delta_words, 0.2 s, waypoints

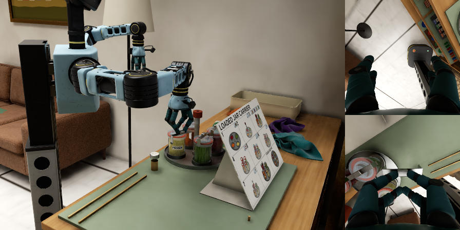R 36 419 1130, 0 100 -1, -84 -1 -54, 16, tips 18 -16 130, 19 16 131, -19 5 127, -19 -6 127. L -173 302 1662, 0 100 0, 31 0 -95, 112, tips 19 66 131, 19 -66 131, -19 -66 131, -19 66 131. Base. Camera 611, 1 31 95, 100 -3 0

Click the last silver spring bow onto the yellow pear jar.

R left 10 up 15 away 70 ccw 13 close 15t500515494i500476489m500487493r500513493 L right 0 tipaway 0 B500500500
